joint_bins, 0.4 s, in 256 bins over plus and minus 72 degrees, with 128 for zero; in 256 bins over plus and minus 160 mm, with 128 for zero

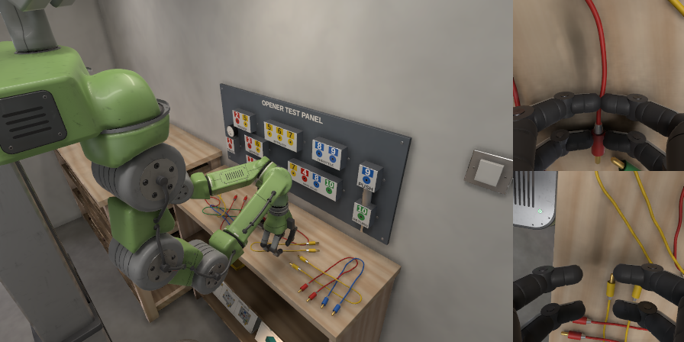R joints -9 -11 39 83 123 143 122, 454 -137 81, -1 0 -100, 98 19 -1, 25, tips 18 -20 130, 18 20 131, -18 20 131, -18 -20 131. L joints -18 35 -10 66 145 110 147, 564 43 -3, 0 -1 -100, -97 26 0, 0, tips 19 8 130, 18 -6 131, -18 -11 129, -18 12 129. Torso joints 752. Base. Camera -50 -664 805, 54 67 -51, 75 -66 -6

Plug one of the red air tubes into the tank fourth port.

128 128 128 128 128 128 128 50 128 128 128 128 128 128 128 128 128 128 128 128 128 127 130 131 125 133 125 0 128 128 128 128 128 128 128 128 128 128 128 128 128 128 128 128
